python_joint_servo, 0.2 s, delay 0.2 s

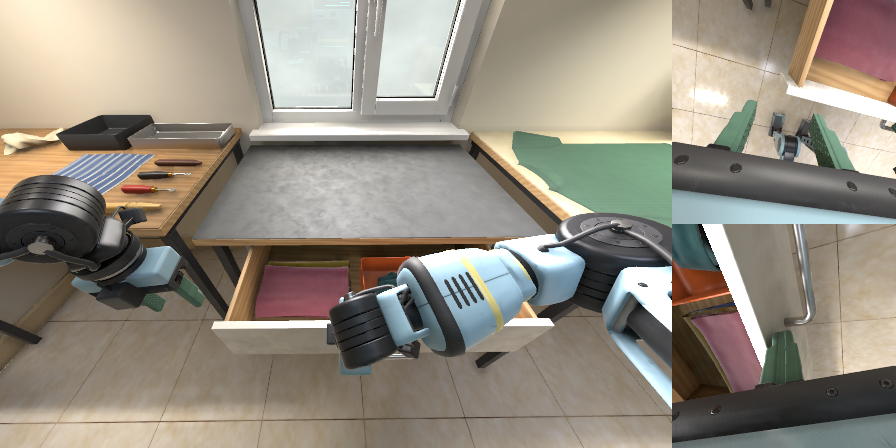R joints 118 18 -105 122 56 -83 18, 421 -27 125, 31 2 -95, -95 0 -31, 0. L joints 149 66 -114 129 -86 76 66, 434 275 248, 8 -9 -99, 7 -99 9, 60. Torso joints 258. Base. Head 0 43. Camera 241 0 610, 73 0 -68, 0 -100 0
right.servo_j([2.065, 0.319, -1.838, 2.122, 0.982, -1.449, 0.321])
right.gripper.move(0.000)
left.servo_j([2.605, 1.150, -1.987, 2.252, -1.503, 1.319, 1.145])
left.gripper.move(0.060)
torso.move(0.258)
base.move(0.000, 0.000, 0.000)
head.move(-0.001, 0.750)

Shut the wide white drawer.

right.servo_j([2.087, 0.337, -1.850, 2.008, 0.927, -1.369, 0.227])
left.servo_j([2.604, 1.149, -1.987, 2.250, -1.503, 1.319, 1.145])
